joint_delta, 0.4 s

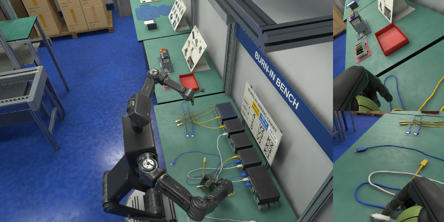R joints 83 53 -113 91 -41 65 121, 340 -197 15, -56 5 -83, 10 100 0, 0, tips 15 37 124, 17 56 126, 6 43 67, -10 40 59, -21 40 53. L joints 113 66 -115 118 -115 106 -40, 430 401 172, 17 1 -99, 0 -100 -1, 11, tips 15 -28 125, 15 -66 125, 6 -43 74, -10 -40 66, -21 -39 60. Torso joints 387. Base. Camera 103 -976 1498, 7 71 -70, 98 -17 -8

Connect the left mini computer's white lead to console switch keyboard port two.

R554509474533496505533500t501515495i502485494m500501497r499502498l500501498 L502500501500502502498499t500500500i500500500m500500500r500500499l500500500 T498 B500500500
